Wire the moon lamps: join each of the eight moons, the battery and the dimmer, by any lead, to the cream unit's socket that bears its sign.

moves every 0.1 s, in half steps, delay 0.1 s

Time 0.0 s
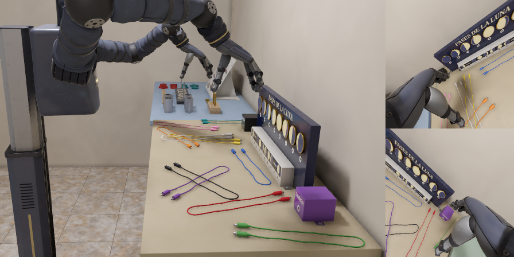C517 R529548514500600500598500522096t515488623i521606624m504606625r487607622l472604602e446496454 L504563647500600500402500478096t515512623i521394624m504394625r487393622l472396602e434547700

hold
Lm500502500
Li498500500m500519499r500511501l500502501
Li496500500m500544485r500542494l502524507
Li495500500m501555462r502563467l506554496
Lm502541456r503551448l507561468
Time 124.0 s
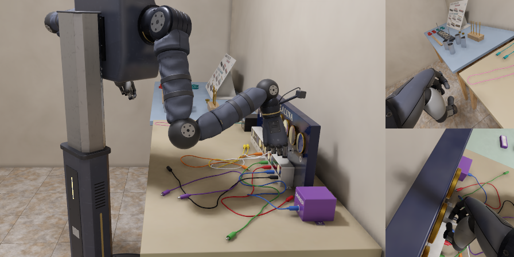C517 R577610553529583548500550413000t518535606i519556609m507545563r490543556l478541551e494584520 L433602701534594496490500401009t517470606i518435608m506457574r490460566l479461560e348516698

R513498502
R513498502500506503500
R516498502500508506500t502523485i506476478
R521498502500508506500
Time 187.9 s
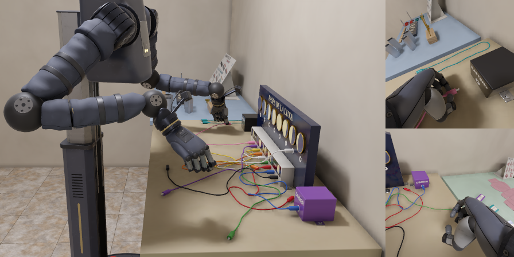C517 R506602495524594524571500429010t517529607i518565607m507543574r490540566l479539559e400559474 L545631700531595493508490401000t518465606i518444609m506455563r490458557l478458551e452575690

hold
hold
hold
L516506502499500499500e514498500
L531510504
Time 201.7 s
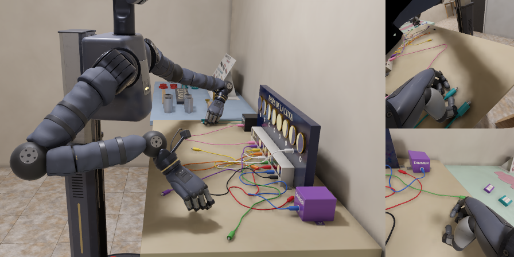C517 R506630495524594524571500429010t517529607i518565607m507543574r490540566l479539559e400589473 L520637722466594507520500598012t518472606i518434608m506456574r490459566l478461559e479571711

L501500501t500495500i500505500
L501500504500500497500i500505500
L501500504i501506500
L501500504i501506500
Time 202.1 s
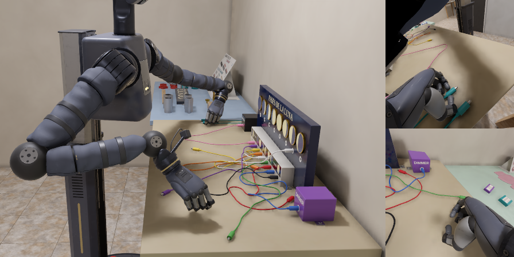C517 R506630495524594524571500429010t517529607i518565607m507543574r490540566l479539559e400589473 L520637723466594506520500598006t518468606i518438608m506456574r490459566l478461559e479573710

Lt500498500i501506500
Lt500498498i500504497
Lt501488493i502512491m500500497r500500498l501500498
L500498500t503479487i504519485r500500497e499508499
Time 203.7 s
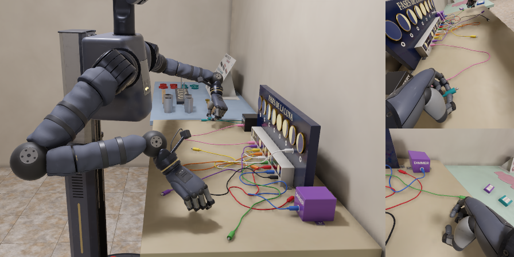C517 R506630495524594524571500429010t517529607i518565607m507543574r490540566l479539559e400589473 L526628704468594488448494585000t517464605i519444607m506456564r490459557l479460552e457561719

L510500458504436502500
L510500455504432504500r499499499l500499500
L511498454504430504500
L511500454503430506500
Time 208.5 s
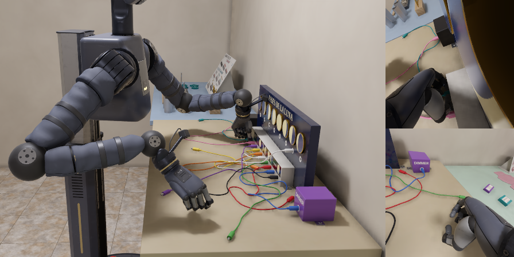C517 R505630495525594524571500429010t517529607i518565607m507543574r490540566l479539559e400589473 L565634648529593478521471406000t513463605i519444608m506455563r490457556l478458551e494600680

L513498502500504497500
L506498500500506497500
L503498500500506497500
R503502500 L503498500
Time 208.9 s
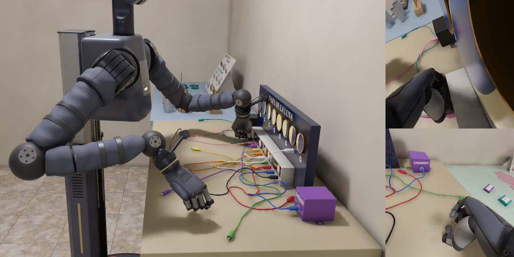C517 R506630494524594524571500429010t517529607i518565607m507543574r490540566l479539559e400589473 L565634648530593477518471406000t513463604i519444608m506455563r490457556l478458551e493600681

hold
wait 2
L500500500500500500500
hold
hold
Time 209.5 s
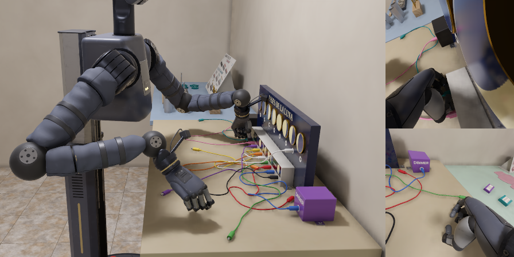C517 R506630494524594524571500429010t517529607i518565607m507543574r490540566l479539559e400589473 L564634648530592477517471406000t514464605i519444608m506455563r490457556l478458551e492600682

hold
L500500500
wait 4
L500500500500502500500e507480519
Le516460534
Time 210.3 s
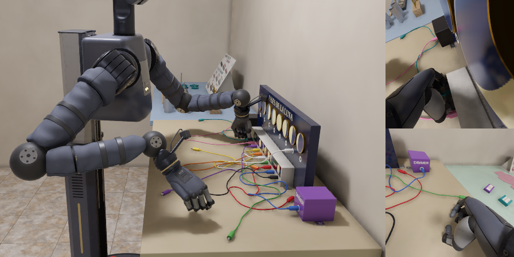C517 R506630494524594524571500429010t517529607i518565607m507543574r490540566l479539559e400589473 L564634648530593477517471406000t514464605i519444608m506455563r490457556l478458551e492600682

Le519454535
Le517456530
Le518456527
Le520454525
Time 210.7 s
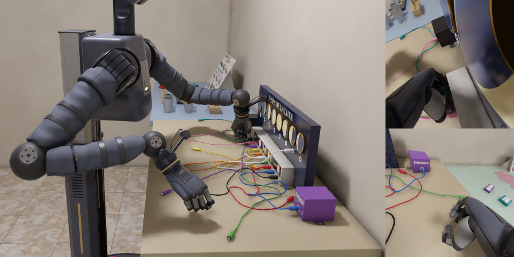C517 R506630494524594524571500429010t517529607i518565607m507543574r490540566l479539559e400589473 L564634648530592477516471406000t514464605i519444608m506455563r490457556l478458551e496591689

Lt505480487i505521485e518454522
L503500500t502490495i502511494
L506498500t500501500i500501500e507488504
Lt501502500i500499500
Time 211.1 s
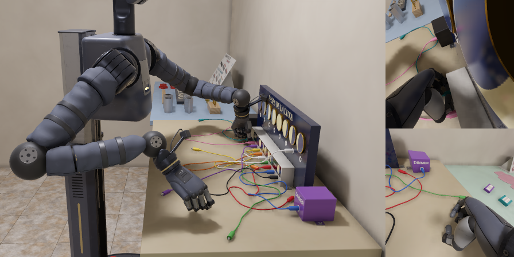C517 R506630494524594524571500429010t517529607i518565607m507543574r490540566l479539559e400589473 L564634648530593477516471406000t513464605i520443608m506455563r490457556l478458551e500583692

Lt501503500i499498499
Lt501504500i500497499
Lt502507502i499494499m500501504r500502502l500501501
Lt503505501i499494500m500500506r500501504l500500503
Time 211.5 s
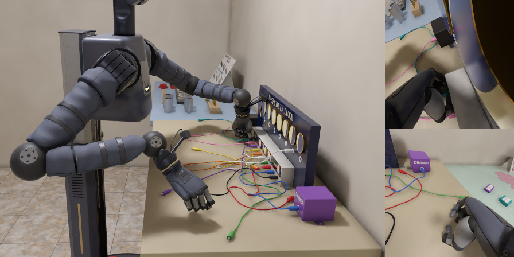C517 R506630495524594524571500429010t517529607i518565607m507543574r490540566l479539559e400589473 L565634648530592477516471406005t514468605i519440608m506455563r490457556l478458551e500582693

L500500500t503502501i499497500m500500506l500501504
Lt502499500m500500506r500501506
L500500500m500501505l501502505
L496490501m500501504r500501505l501502503e501488507
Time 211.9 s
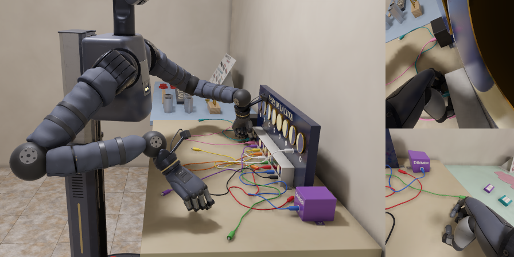C517 R506630494524594524571500429010t517529607i518565607m507543574r490540566l479539559e400589473 L565634648530593477516471406010t517471606i518435608m506456571r490459562l478460555e500582692

L489478502r500500502l501501503e500480514
L476466504500506500500r500500502
L460458502501514499500
L446460510504528499500l500500501
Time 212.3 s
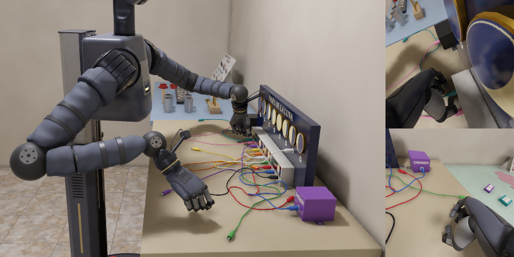C517 R506630494524594524571500429010t517529607i518565607m507543574r490540566l479539559e400589473 L561628649529592476513471405009t517470606i518435608m506457574r490460566l479461559e500579695

L434466523504544499500
L438476553504558499500
L447488583506570497500
L460496598507576496500
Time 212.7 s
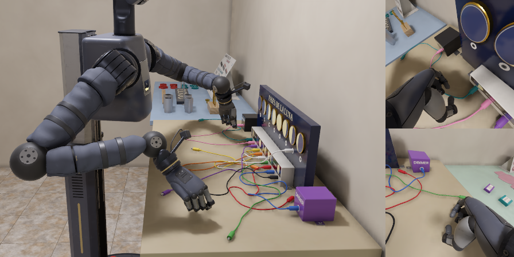C517 R506630494524594524571500429010t517529607i518565607m507543574r490540566l479539559e400589473 L548622657521593470477475406009t517470606i518435608m506457574r490460566l478461560e487569708

L467500599507578493500
L472500595506580492500
L473500591503580492500
L479498574502566493500
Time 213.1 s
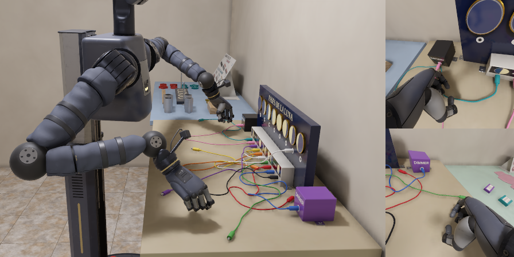C517 R506630495524594524571500429010t517529607i518565607m507543574r490540566l479539559e400589473 L540622677506594467427481435009t517470606i518435608m506457574r490460566l478461560e462542720

L487498553500546494500
L492500541500536494500e480470497
L492502538500534494500
L490500536502532496500
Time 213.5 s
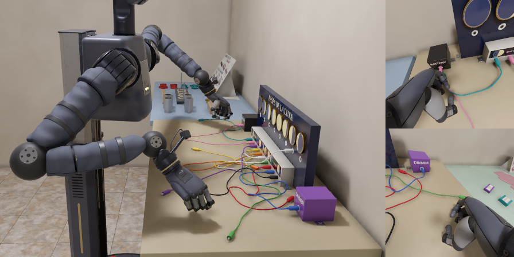C517 R506630494524594524571500429010t517529607i518565607m507543574r490540566l479539559e400589473 L536622689498594466408485465009t517470606i518435608m506457574r490460566l478461560e453528720

L489500532500528497500
L492500529500524497500
L493500528500524497500
L494500525500524497500
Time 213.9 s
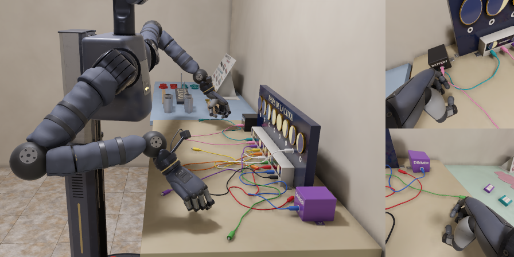C517 R506630494524594524571500429010t517529607i518565607m507543574r490540566l479539559e400589473 L534622696494594468402488484009t517470606i518435608m506457574r490460566l478461560e453523719

L492500524500524497500
L492500524500524497500
L494500522499524499500
L489502538497534497500
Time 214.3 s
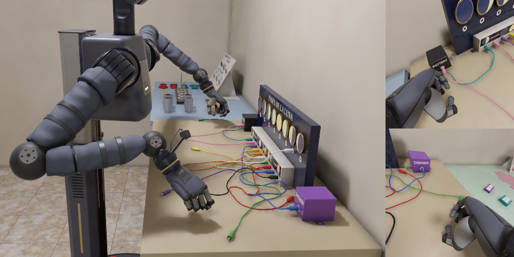C517 R506630495524594524571500429010t517529607i518565607m507543574r490540566l479539559e400589473 L532622702490594469401490502009t517470606i518435608m506457574r490460566l478461560e449528720

L483502557497550494500
L480500569496560493500
L476502580496566493500
L473502588495568494500
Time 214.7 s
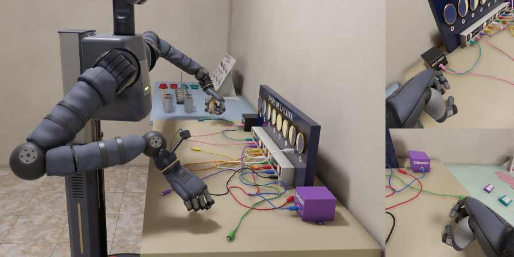C517 R506630495524594524571500429010t517529607i518565607m507543574r490540566l479539559e400589473 L528622715482594471408494539009t517470606i518435608m506457574r490460566l478461560e450535721

L473504585496560496500
L474508577497550497500
R500500500 L474516563497540500500
L479522547499528501500
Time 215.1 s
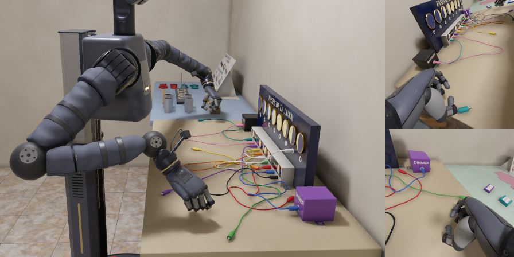C517 R506630495524594524571500429010t517529607i518565607m507543574r490540566l479539559e400589473 L522623733475594477432500573009t517470606i518435608m506457574r490460566l478461560e463545720

L485526528500516500500
L490526510
L493516501501502501500
L497506500
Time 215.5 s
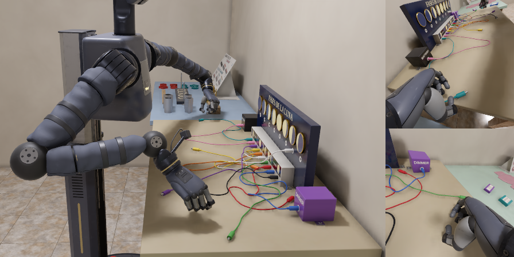C517 R506630495524594524571500429010t517529607i518565607m507543574r490540566l479539559e400589473 L520629738473594479440501580009t517470606i518435608m506457574r490460566l478461560e472552718

hold
L500500500
L499500499t500502500i500499500
L493508496
L486516491
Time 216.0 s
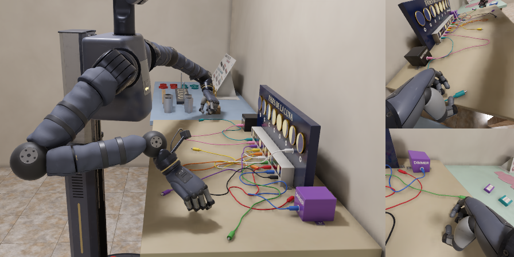C517 R506630495524594524571500429010t517529607i518565607m507543574r490540566l479539559e400589473 L519629737473594479440500580010t517471606i518435608m506457574r490460566l478461560e473553718

L485522490
L486524491500502500500
L490524493
L495520494
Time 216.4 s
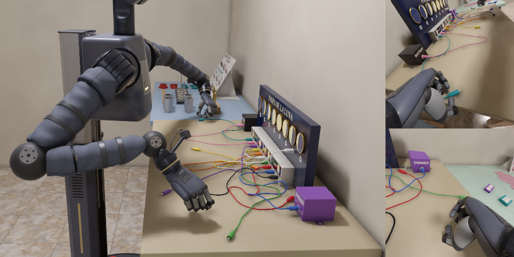C517 R506630495524594524571500429010t517529607i518565607m507543574r490540566l479539559e400589473 L516634736473594480440500580012t517472606i518434608m506457574r490460566l478461560e471552718

L497514497
L499510499
hold
hold
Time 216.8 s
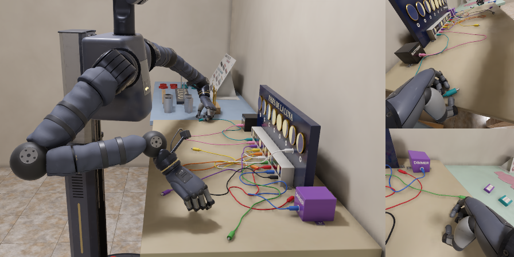C517 R506630495524594524571500429010t517529607i518565607m507543574r490540566l479539559e400589473 L515637735473594480441500580012t517472606i518434608m506457574r490460566l478461560e471554718

L500500500
hold
Lt500496500i500504500
Lt500495500i500505500
Li500505500
Li501505500
Lt500498500i501505500
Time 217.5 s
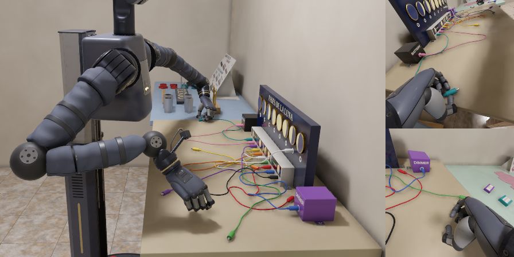C517 R506630495524594524571500429010t517529607i518565607m507543574r490540566l479539559e400589473 L515637735473594480440500580005t517468606i518439608m506457574r490460566l478461560e471554718

Lt500498500i501505500
Lt500501500i500501500
Lt501492495i501509494m500500499r500500498l501500499
L500498500t502482489i503517488m500500497r500500497l501500497
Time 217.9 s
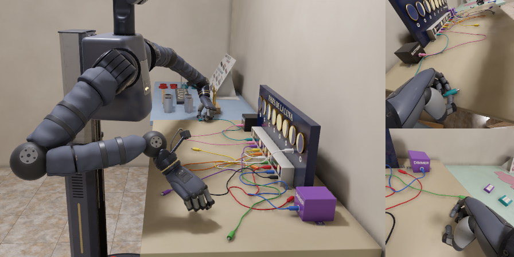C517 R506630495524594524571500429010t517529607i518565607m507543574r490540566l479539559e400589473 L516637735473594480441500580003t517467607i519442609m506457574r490460566l478461560e471554718

L500488500t503476484i505521483
L500476497501498501500t503477486i505521484m500500497r500500497l501500497
L503464486503490503500t504476485i505523483m500500497r500500497l501499497
L511458471504482504500m500500497
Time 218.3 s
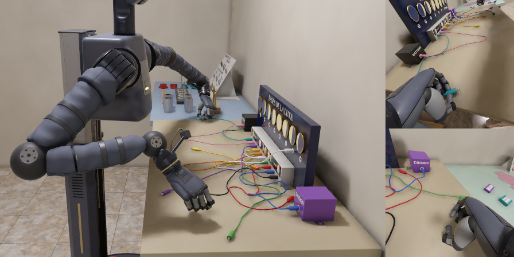C517 R506630495524594524571500429010t517529607i518565607m507543574r490540566l479539559e400589473 L516635735472594480440499580000t517465605i519443607m507457571r490460563l479461557e470552719

L517462451507472504500m500500497r500500497l500500498
L523470431510462507500m500500497l500500498
L528474416510450510500m500500497r500499497l500500498
L531480408510442513500
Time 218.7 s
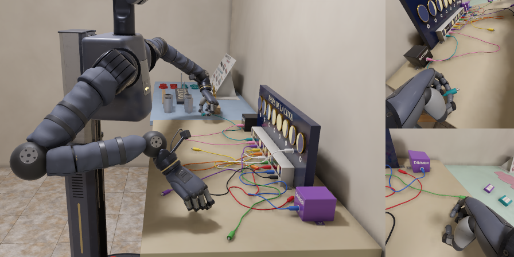C517 R506630495524594524571500429010t517529607i518565607m507543574r490540566l479539559e400589473 L519627725472594479425492566000t518465606i519444608m507457567r490460560l479460554e458541721

L531484408509440516500m500499498r500499498l500499499
L530486412507438516500
L526486420505440514500e503462494
L523488429504446516500i506523481m500499498r500499499l500499499e521462494
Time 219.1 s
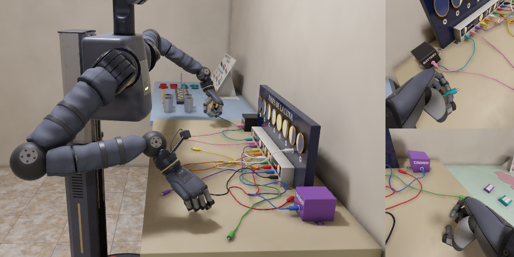C517 R506630495524594524571500429010t517529607i518565607m507543574r490540566l479539559e400589473 L526623705472592474406479526000t518465606i519444608m507456564r490459557l478459552e451532720

L522490433501448516500e530470494
L522490436500448514500e528482495
L520490437497450514500r500499499e526496498
L522490436495448515500
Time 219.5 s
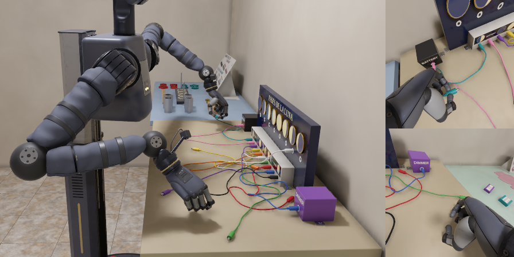C517 R506630494524594524571500429010t517529607i518565607m507543574r490540566l479539559e400589473 L531621689474590465406468488000t518465606i518444608m507455562r490458557l478459551e456525719

L523490431495444515500
L525490427494440517500
L526488426491436517500
L528486424490434515500
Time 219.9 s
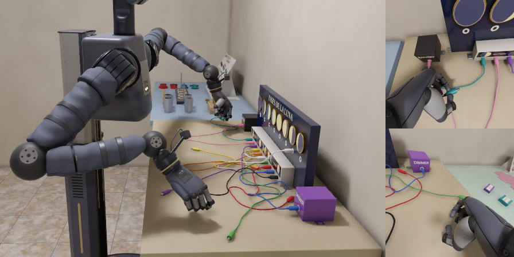C517 R506630495524594524571500429010t517529607i518565607m507543574r490540566l479539559e400589473 L536618673480585452423456454000t518465606i518444608m507455562r490458556l478459551e461533720

L528486419487436515500
L528488413485436514500
L530488412484436512500
L530488412484440509500
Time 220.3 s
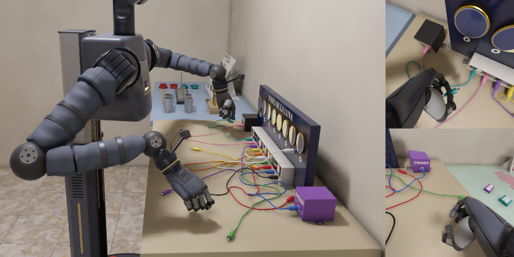C517 R506630495524594524571500429010t517529607i518565607m507543574r490540566l479539559e400589473 L543615655499579439458444429000t518465606i518444608m507455562r490458556l478459551e470558717

L530488412484446507500
L529488417487452504500
L531490427489460502500
L530492441490470501500
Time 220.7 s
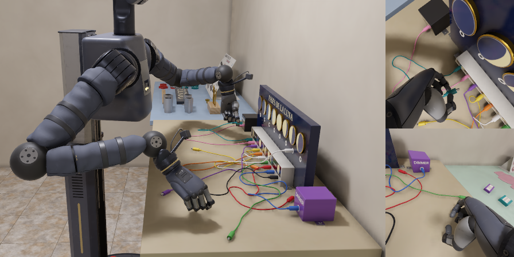C517 R506630495524594524571500429010t517529607i518565607m507543574r490540566l479539559e400589473 L551612636522572434492434425000t518465606i518444608m507455562r490458556l478459551e485578705

L532494456492476500500
L531496474494484500500
L527498488497492500500
L519498496e513496493
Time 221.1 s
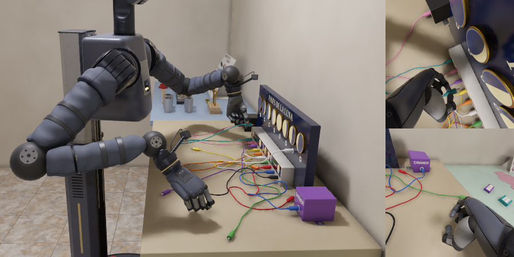C517 R506630494524594524571500429010t517529607i518565607m507543574r490540566l479539559e400589473 L558610626534568435506430429000t518465606i518444608m507455562r490458556l478459551e494585695

hold
L501500501
hold
hold
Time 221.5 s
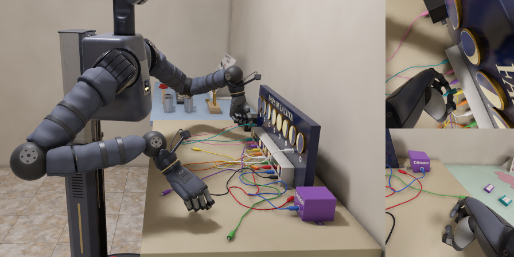C517 R506630495524594524571500429010t517529607i518565607m507543574r490540566l479539559e400589473 L561610625535568435507429430000t518465606i518444608m507455562r490458556l478459551e496585694

hold
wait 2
L514498503500498500500
L531498504
L541500503
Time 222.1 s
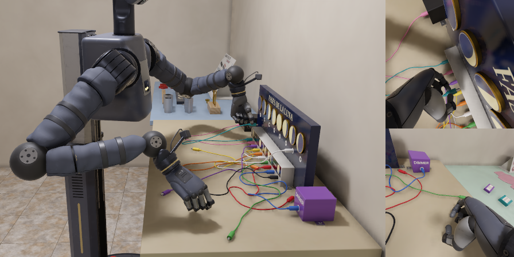C517 R506630495524594524571500429010t517529607i518565607m507543574r490540566l479539559e400589473 L563610626535568436507429430000t518465606i518444608m507455562r490458556l478459551e496585694

L542500504
L535498502
L527498502
L517500501
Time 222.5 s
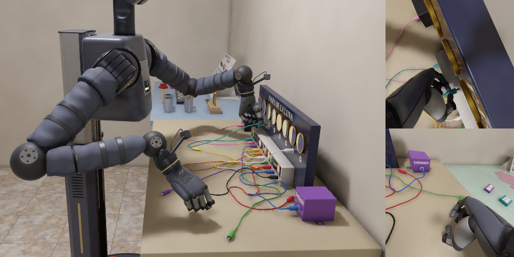C517 R506630495524594524571500429010t517529607i518565607m507543574r490540566l479539559e400589473 L571610627535568435507429430000t518465606i518444608m507455562r490458556l478459551e500585691

L513500502500498500500
L511498500500496500500
L511498500500496503500
L514498500498494507500
